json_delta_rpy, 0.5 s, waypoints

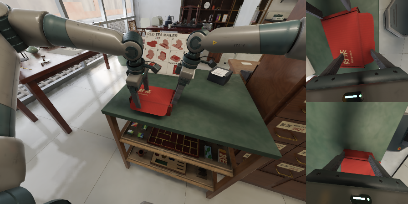R 616 6 76, 2 19 -98, -100 8 0, 96. L 574 170 74, 23 -1 -97, -97 9 -23, 109. Base. Head 13 41. Camera 135 19 434, 74 17 -65, 22 -98 0

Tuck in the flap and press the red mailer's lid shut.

{"right": {"position": {"x": -1.4, "y": -0.4, "z": -11.5}, "rotation": {"roll": -0.8, "pitch": 0.3, "yaw": 0.0}}, "left": {"position": {"x": 4.9, "y": 0.5, "z": -19.6}, "rotation": {"roll": -1.4, "pitch": -15.6, "yaw": 0.2}, "grip": 0.91}, "base": {"forward": -0.1, "left": -0.1, "turn_left": 0.0}, "head": {"pan": 0.1, "tilt": 0.1}}
